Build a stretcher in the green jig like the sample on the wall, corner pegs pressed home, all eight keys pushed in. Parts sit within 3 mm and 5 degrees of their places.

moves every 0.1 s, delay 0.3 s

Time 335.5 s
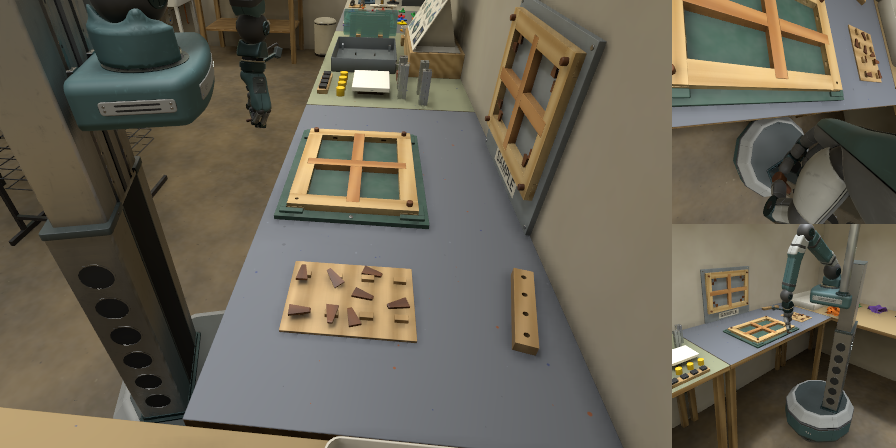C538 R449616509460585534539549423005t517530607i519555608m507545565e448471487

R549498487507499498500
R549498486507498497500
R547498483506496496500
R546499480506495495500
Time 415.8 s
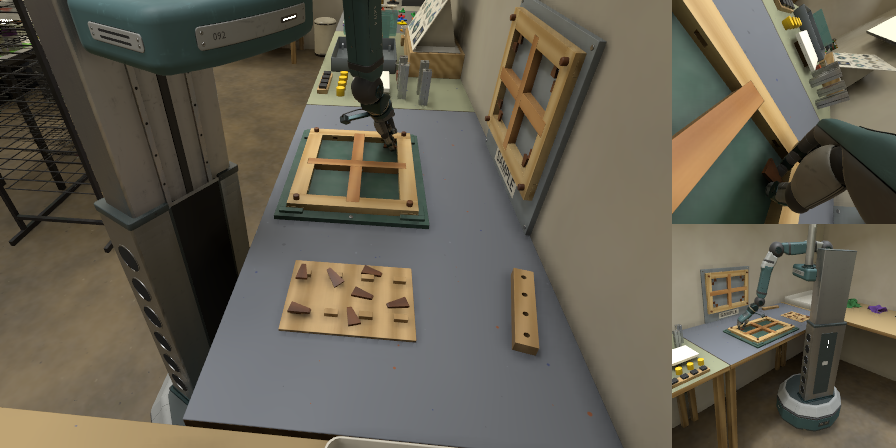C538 R541635515537593491522500598002t515535624i516558625m507545563e503500470

hold
Rt499495502i499505502m500499508
R499499499
R498494500
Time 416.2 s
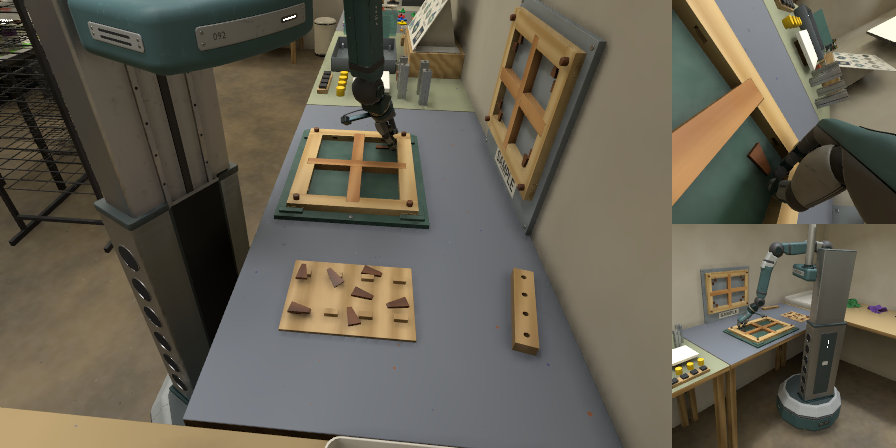C538 R542635515537592492522500598000t516540622i517553624m507545563e503500470

R496490501500500501500i500502500
R490492503500500502500m499500502
R486497504500500503500
R490499503m500500502
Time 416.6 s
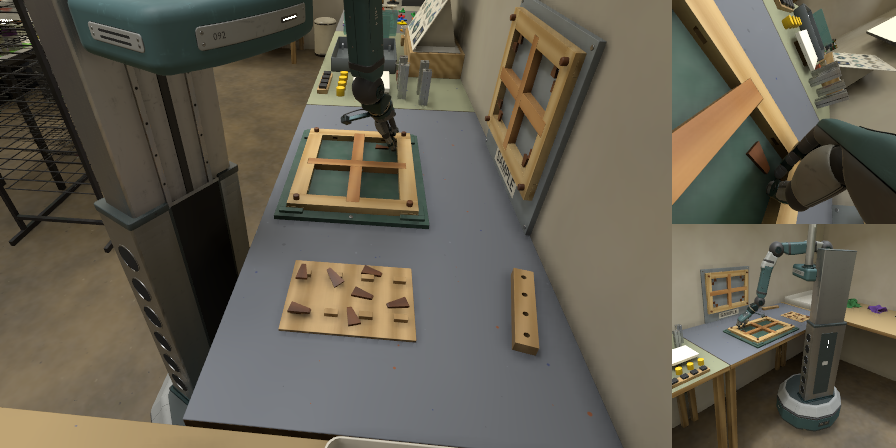C538 R541633515537592492522500598001t515535624i516558626m507544570e502498471

Rm500500502
Rm500500502
hold
R496500498 B500500500
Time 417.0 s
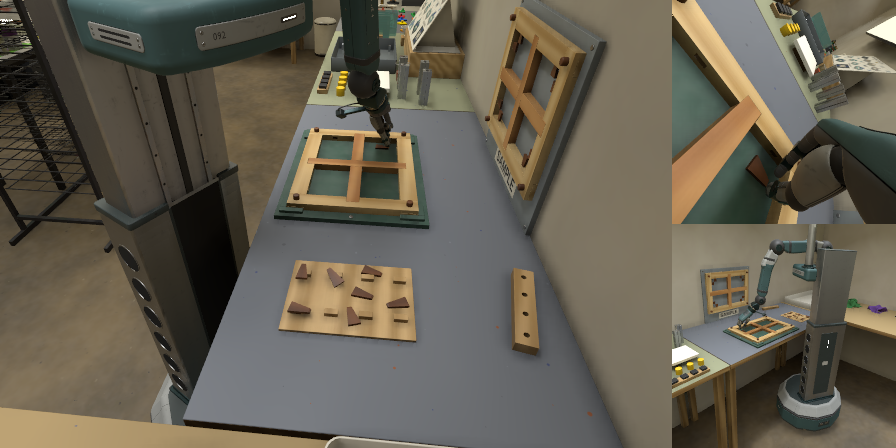C538 R537632516534594492522500598002t515535624i516559625m506544572e501496472

R490499495500500501500
R488500494
R491503495
R495506498
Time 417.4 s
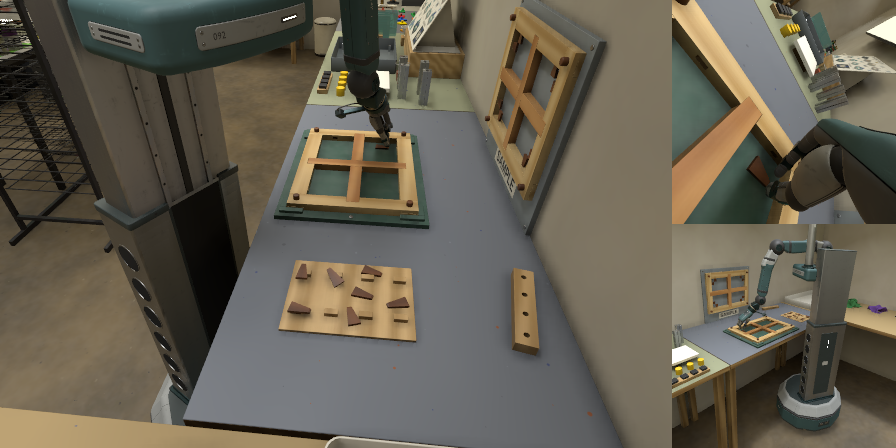C538 R536632515534594492522501598002t515535624i516559625m506544574e500496472

R498506499
R500504498
R500502494
R500502491500500499500
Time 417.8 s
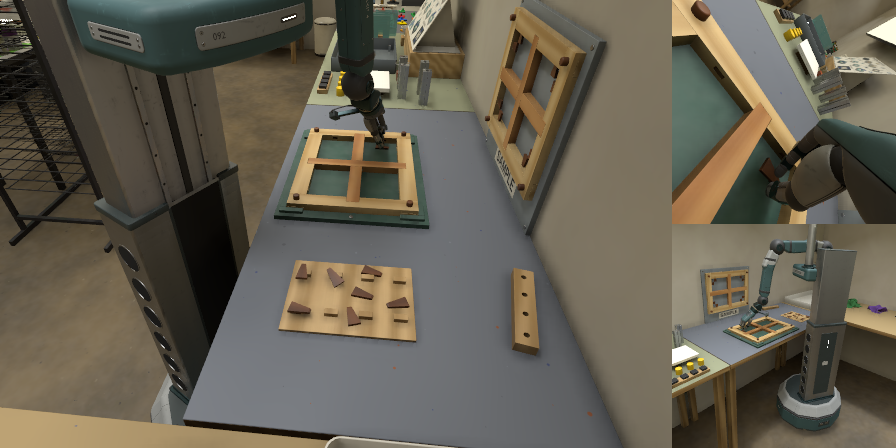C538 R533633514533594492522501598002t515535624i516559625m506544574e500497473

R501502491
R501502491500500499500
R501502490
R501502490499500499500i499501501
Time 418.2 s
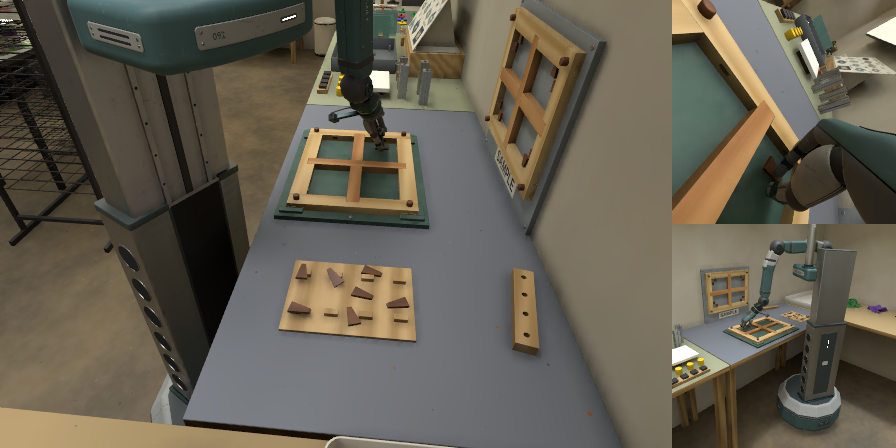C538 R533633512534594493522500598002t515535624i516559625m506544574e501497472

R502502490
R501498492
R501490495
R501483498
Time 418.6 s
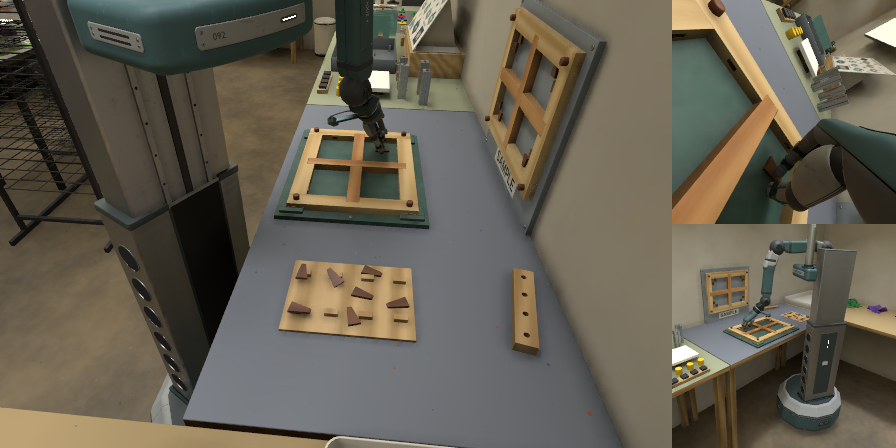C538 R533633508536593492522500598001t515535624i516558625m506544574e502496471

R500481499i500500499
R500486500500500500500
hold
hold
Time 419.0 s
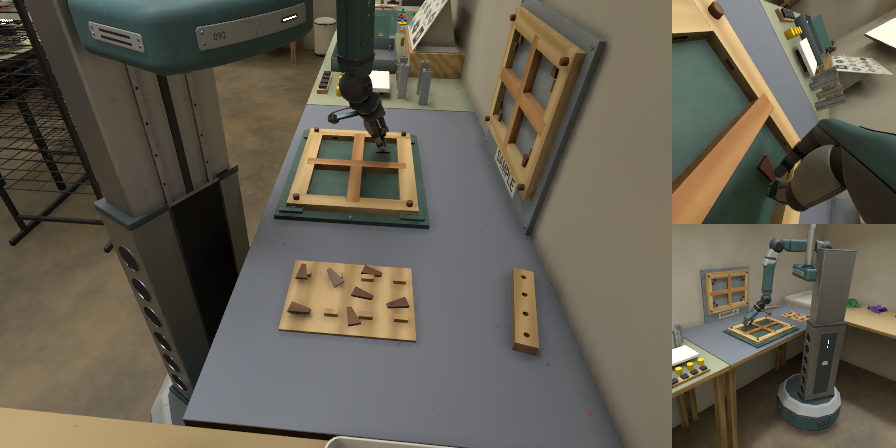C538 R533629507536593492522500598002t515535624i516559626m506544574e502490471

hold
Rt500499500i500503501
Rt500489502i499511502
Rt500476503i498527503
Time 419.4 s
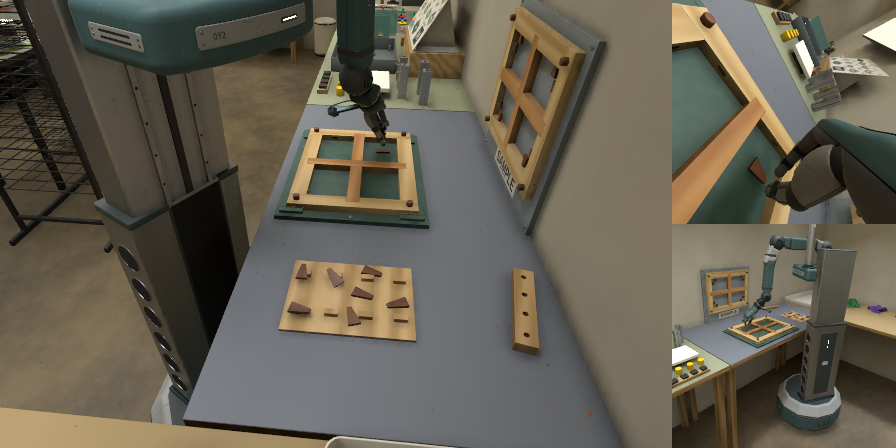C538 R533626507536593492522500598002t515535624i516559625m506544574e502489471

Rt500463500i498534500
Rt501468498i500533497
Rt501478497i501521496
Rt500486497
Ri501507498
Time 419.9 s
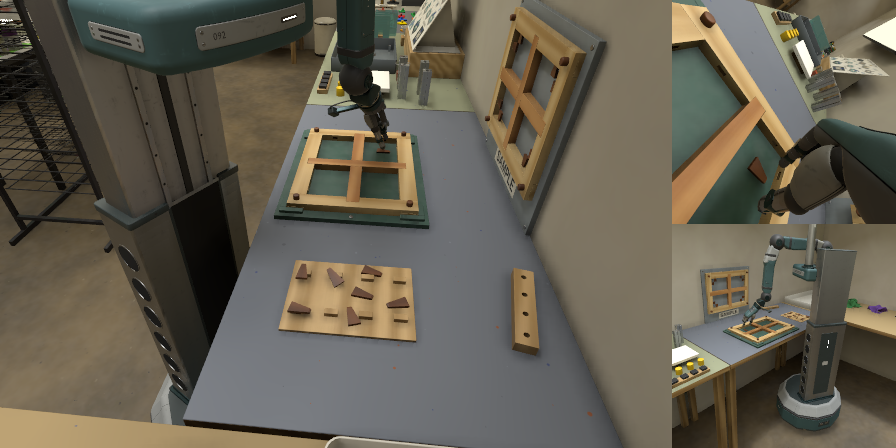C538 R533626507536593492522500598044t515507627i514588628m506544574e502489471

hold
hold
R503509503t500504501i500496501
R507517507500501501500t500511501i500488502
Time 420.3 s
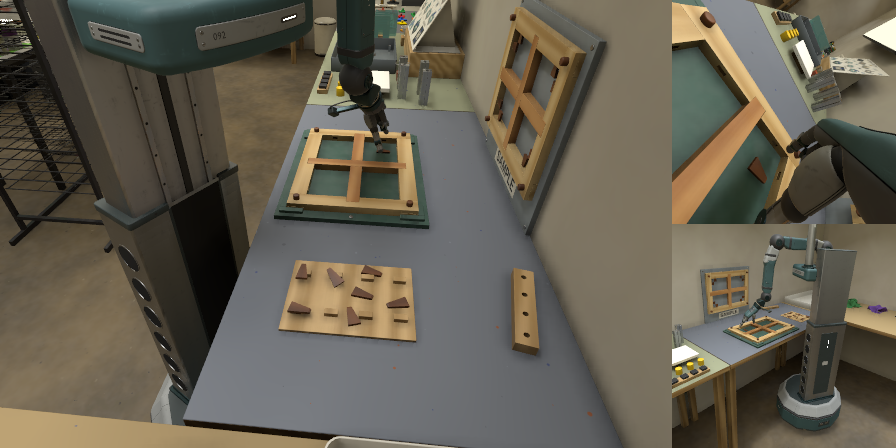C538 R533626507536593492522500598071t515489623i515605624m506544574e502489471

R507519508500502502500t500515501
R506516507t500513498i500486496
R503509504t500510492i500489491
Rt500512484i500487483
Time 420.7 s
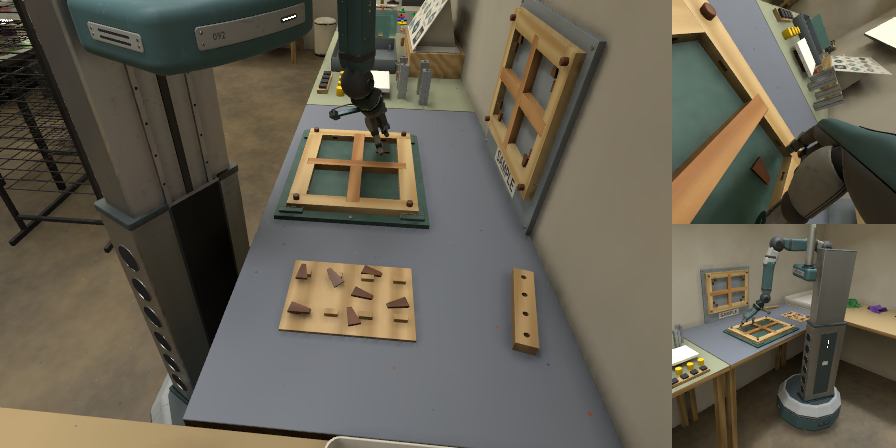C538 R535631509535593491523500597061t515495624i515598625m506544574e502495471

Rt501510485i501489486
R500500500t501511489i501490491
Rt501512495i501490497
Ri501494499
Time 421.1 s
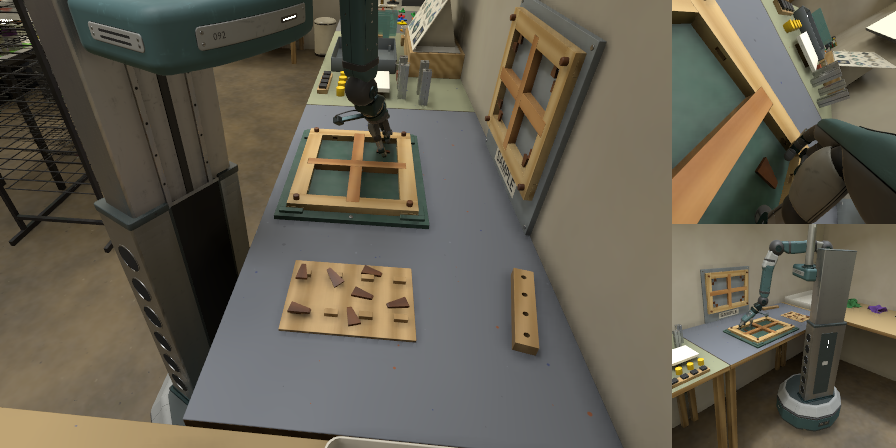C538 R536634510534594491524501597035t516512614i516580613m506544574e502497471

Rt500503499i501495500
Ri501497500
Rt500499500i500497500
Rt500502500
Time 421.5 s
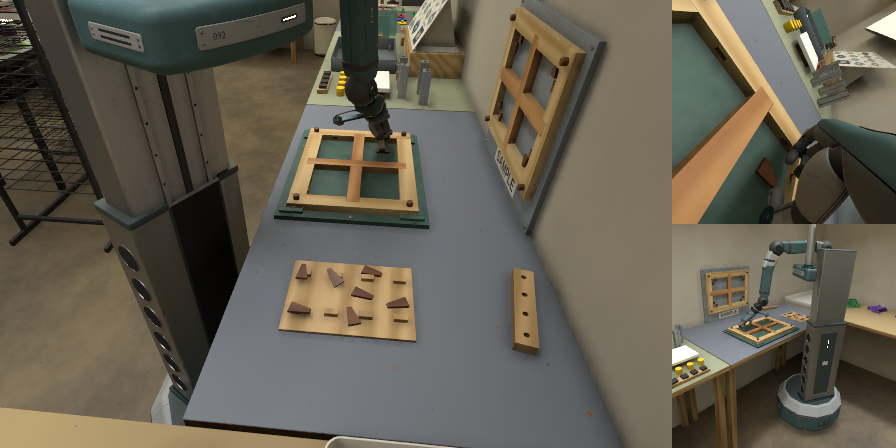C538 R536634510534593491524500597018t517524606i517570607m506544574e502498471

R499502500t501504500
R499506500501501500500t500501500i500498500m500500499
R499510501t500502500i500500501m500500501
R500511500i500498500m500499500
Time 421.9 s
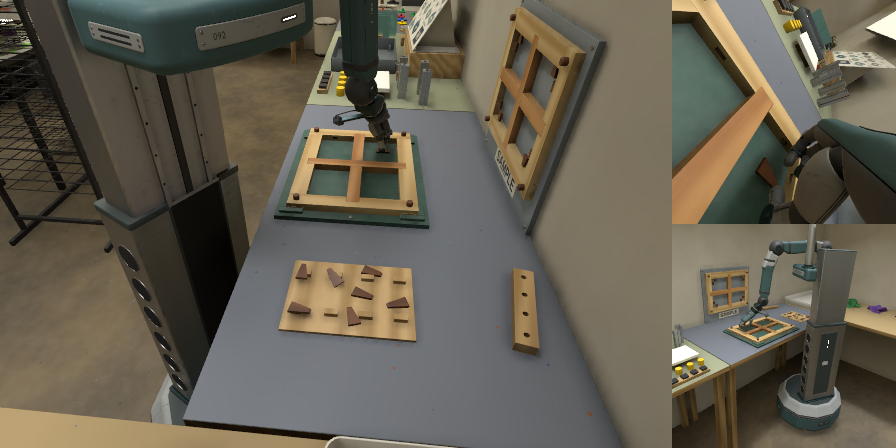C538 R536634510534593491524500597017t517524606i517567607m506544574e502498471

R500508500500500500500t500501500i500501500m500500501
R500504500
Ri500501500
hold
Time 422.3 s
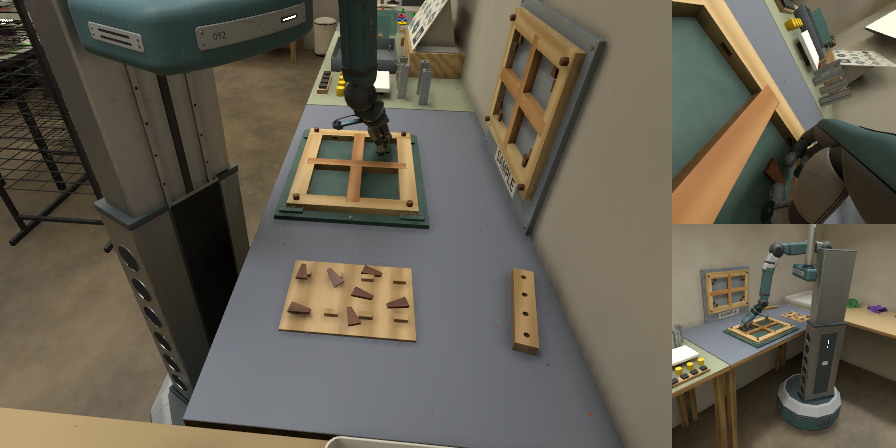C538 R536638510534594492525500597013t517527606i517566608m506543574e502502471

hold
Rt501505500i501495500
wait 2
Rt500502500i500495500
Rt500501500i500495500
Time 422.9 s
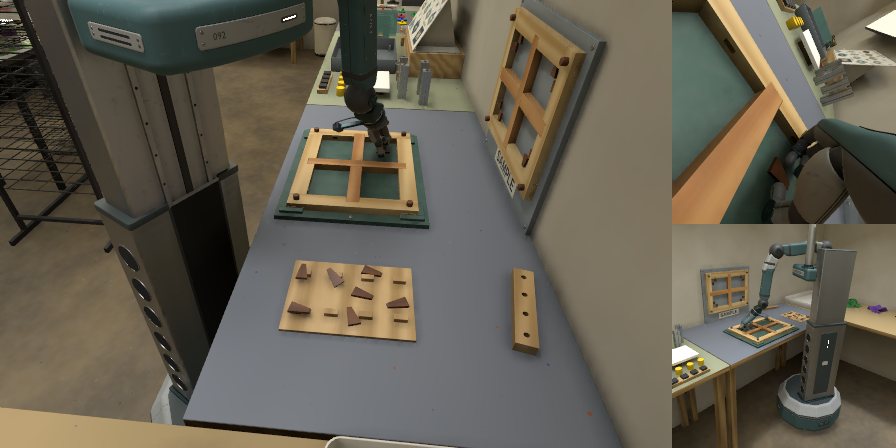C538 R536639510534594492525500597012t517527606i518566608m506544575e502502471

Rt500501500
Rt500499500i500499500
Rt500501499i500499499m500500499
Rt500502498i500498498m500500497
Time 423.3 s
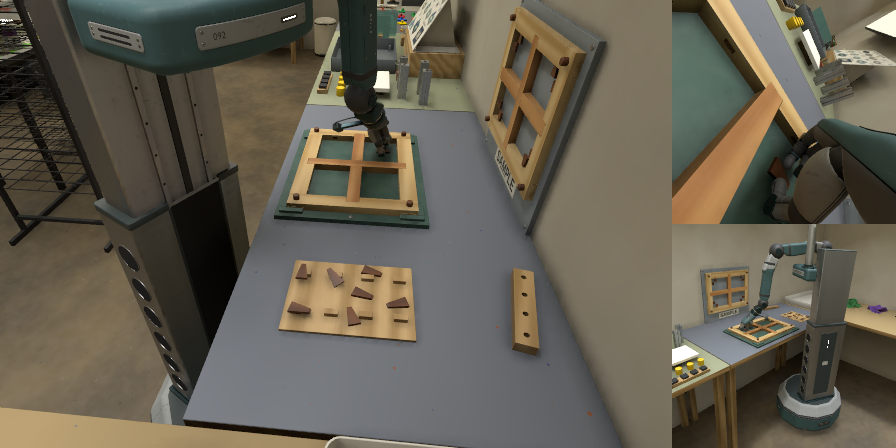C538 R536639510534594492525500597005t518532606i518560608m506544575e502502471

hold
Rt500503499i500497499m500500497
Rm500500497
R500498500t501503499i501496499m500500497
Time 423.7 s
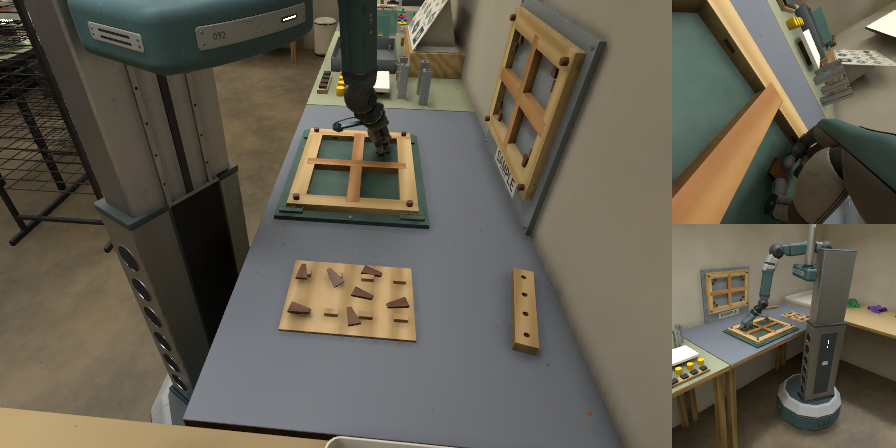C538 R536639510534594492525500597004t518532606i518559607m506544573e502502471

R500494500t501504498i501495498m500500497
R500488500t500505498i501494498m500500497
R500483500t500504498m500500497
R500483500t499502499i500497499m500500497
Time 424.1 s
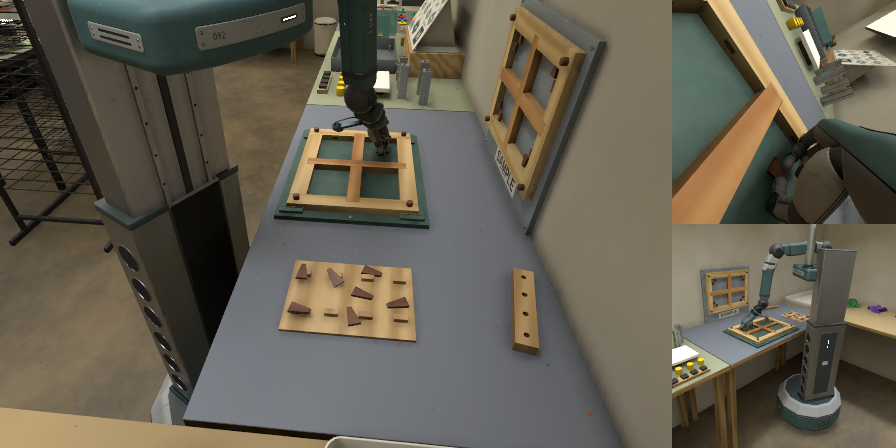C538 R536638510534594492525500597003t518533606i518559607m506544569e502501471

Ri500498499m500501498
Rm500501500
R500500499t500501499m500500501
hold
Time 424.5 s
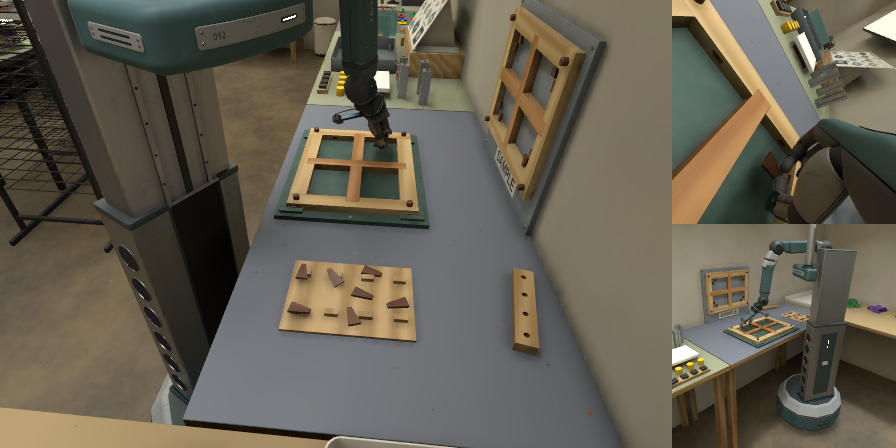C538 R536632510534594492525499597001t518534606i519557607m506544565e502495471

hold
R510497510499497496500
R521494522499493492500
R530491532498490489500
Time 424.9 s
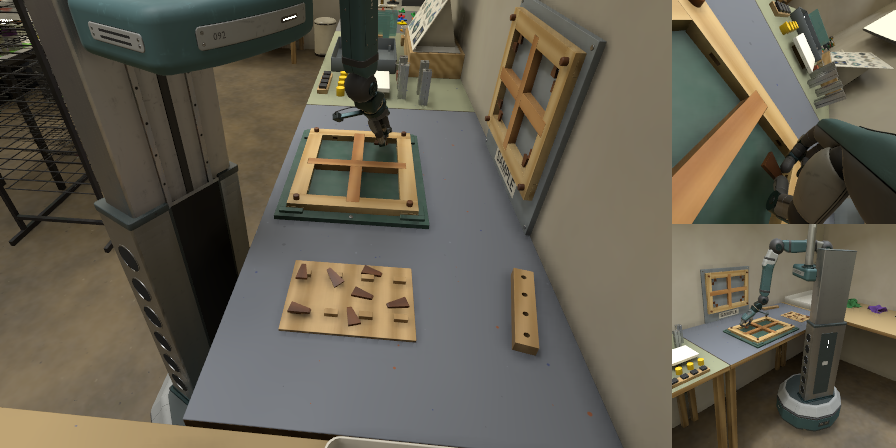C538 R536632510534594492525500597001t518535605i518557608m506544566e502495471

R534490536498489487500i501497499
R530490531499490488500t501502499
R521493521499493491500i501496498m500501499
R511496511500496495500t501503499i501495497m500501498
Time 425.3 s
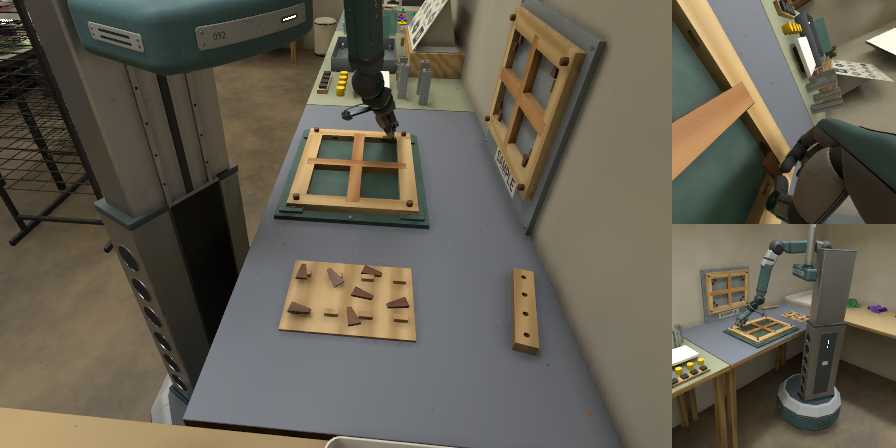C538 R546629520546589494513500599001t518535605i518557608m506544566e502499471

Rt500501499i500497498
Rt500501500i500498499m500499500
Rm500499501
Rm500499502
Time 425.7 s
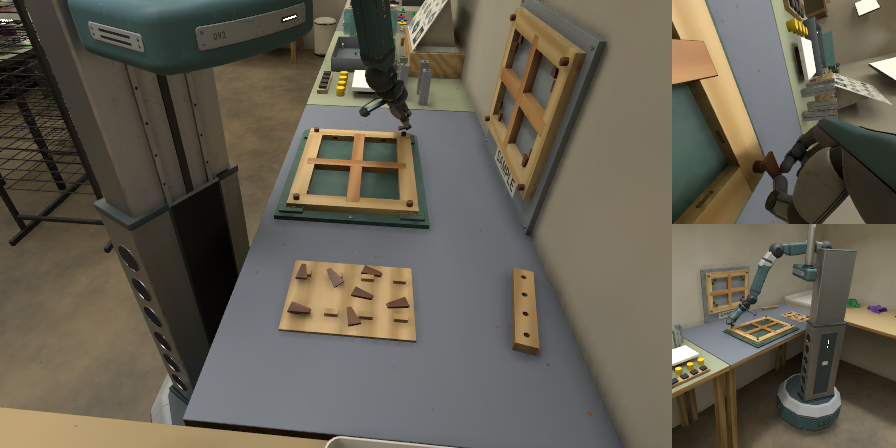C538 R555626528556583497505501600002t518534606i519557608m506545565e502501470

R499502500500498498500t500502499i501497499
R499505500500497496500
R499506500
R500505501
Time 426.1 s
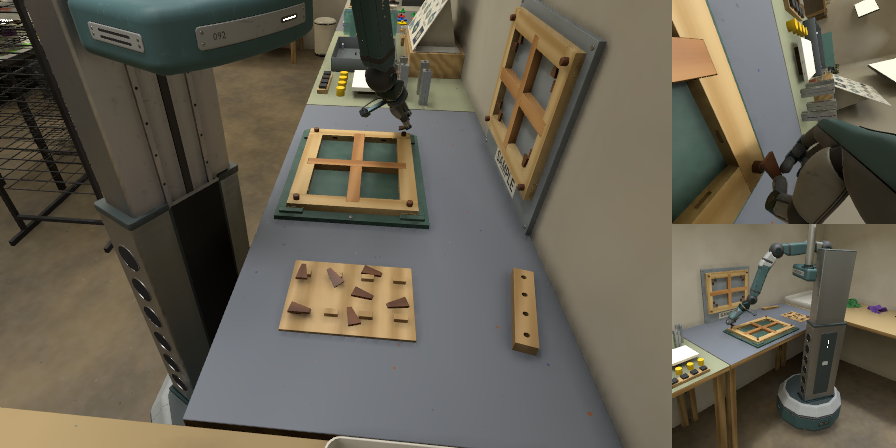C538 R555626528556583497505500600001t518534606i519557608m506544566e502502470

R500503501
hold
hold
hold
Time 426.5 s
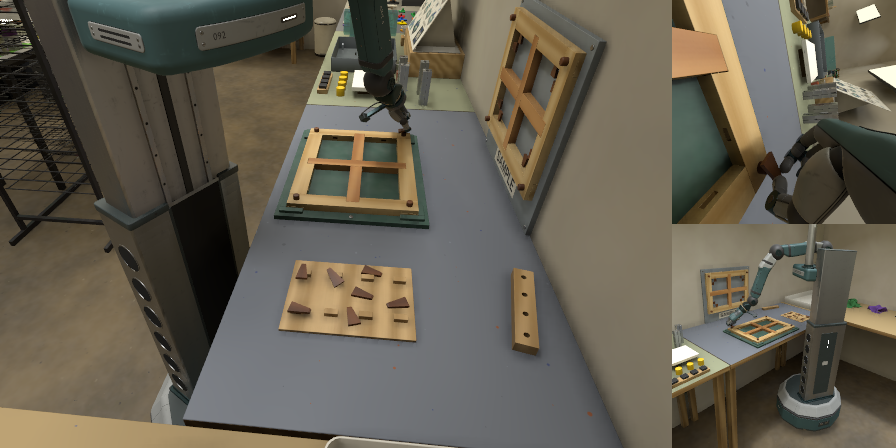C538 R555629528559581499502500600001t518534606i519557608m506544566e502505470

Rt500501500i500499500
Rt500499500i500501500
Rt500496501i500503500
Rt500494501i500506500
Rt499493500i498510500m500500504
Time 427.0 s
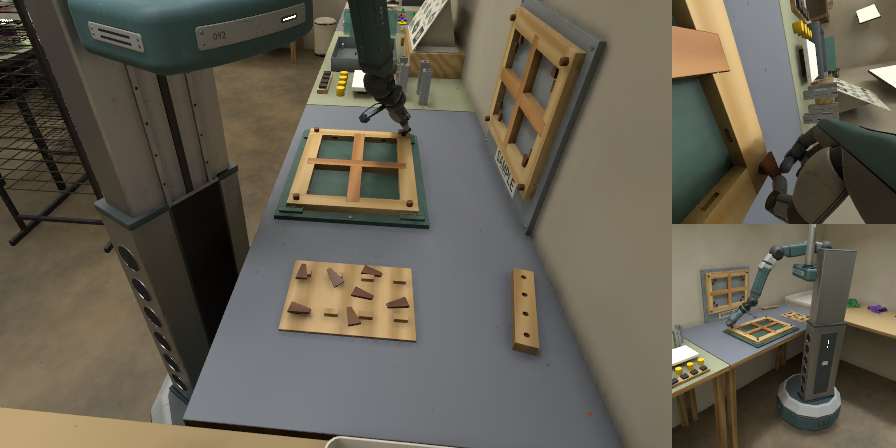C538 R555629528559581499502500600001t518534606i519557608m506544566e502505470

Rm500500506
Rm500500506
Rm500500504
hold
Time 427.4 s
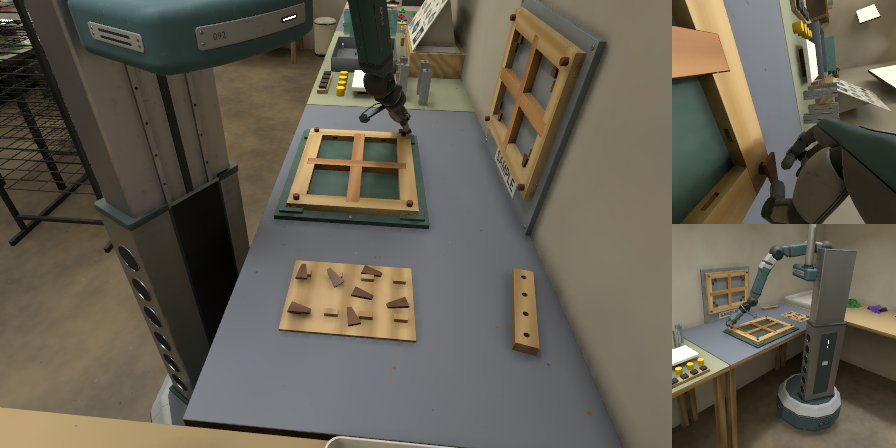C538 R555629528559581499502500600013t518527607i518566608m506543570e502505470

R500499499
R500494499m500500501
R500488499
R500485499
R500486499
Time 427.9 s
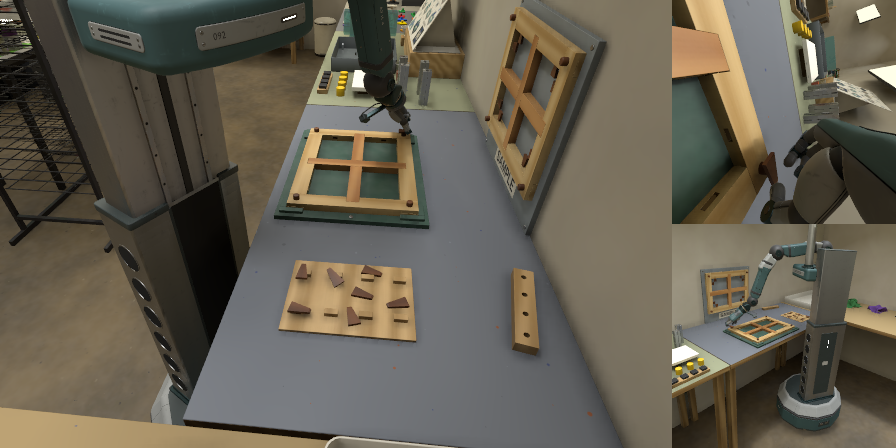C538 R555629528559581499502500600014t518526606i517568608m506543573e502503470

R500492500
R500497500
hold
hold
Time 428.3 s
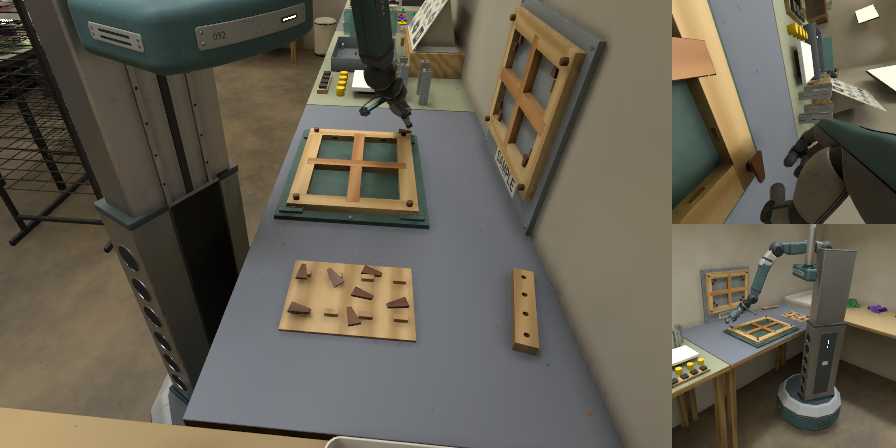C538 R555623528559581499502500600014t517526606i517568608m506543574e502498471

Rt500499501i500501502
Rt500494509i498509510
Rt500481517i498523517
Rt499469516i498530513
Rt501469508i500524506
Rt499480501i501516499
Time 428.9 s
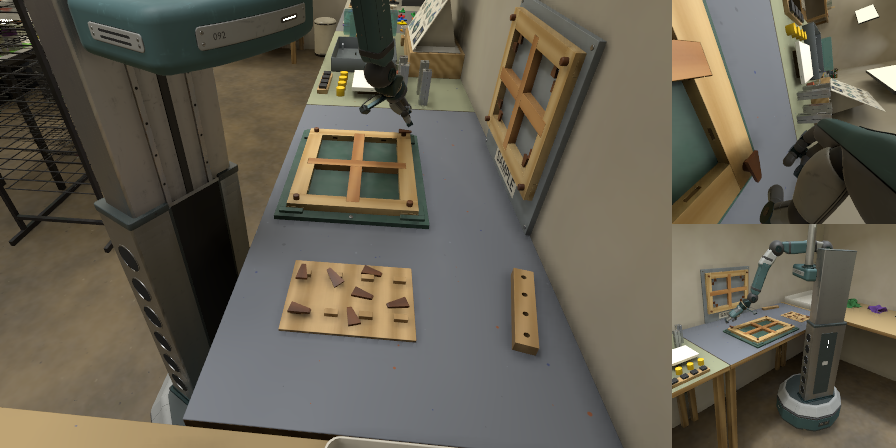C538 R555623528559581499502500600020t518523612i516573615m506543574e502498471

Rt498490498
hold
hold
R497503500501502503500t499515501i500488502
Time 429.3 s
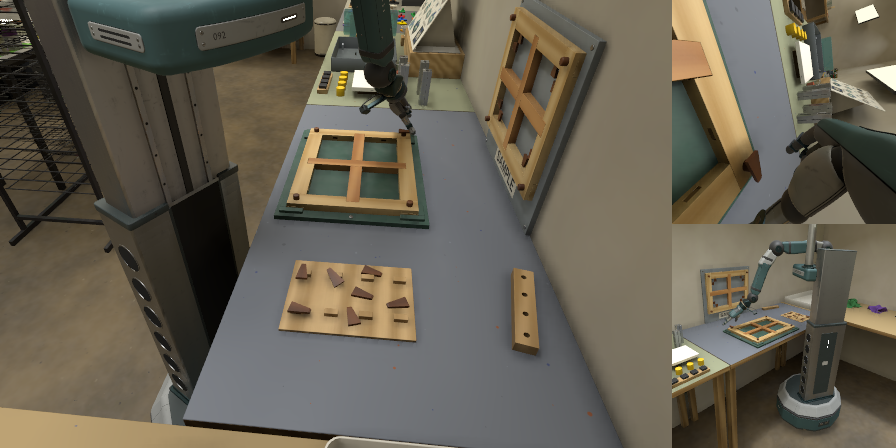C538 R555623528559581499502500600070t517489624i515605624m506543574e502498471

R495507500501505507500t500517502
R494510500501506509500t500515501i500487501
R494510500500506508500t500511500i500489500
R496509500500504505500t500511500i500489500
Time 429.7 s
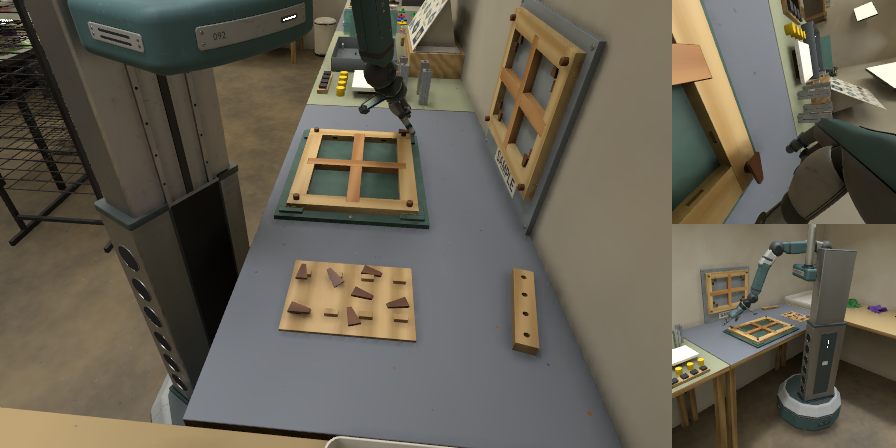C538 R553624528555584497506499600056t515499625i515596626m506543574e502499471

R498507501t500512500i500489500
R499505500500500501500t500511500i500489500
R499502500t500509500i500489500
Rt500508500i500488500
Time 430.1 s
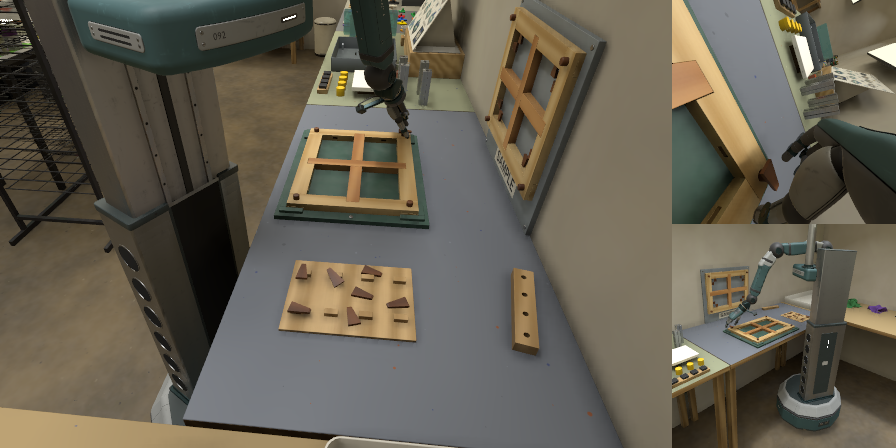C538 R552628528548588495511500599036t515512625i516583626m506543574e502502471

Rt500508500i500494500
Rt500503500i500495500
hold
Rt500503499i500493499m500500499
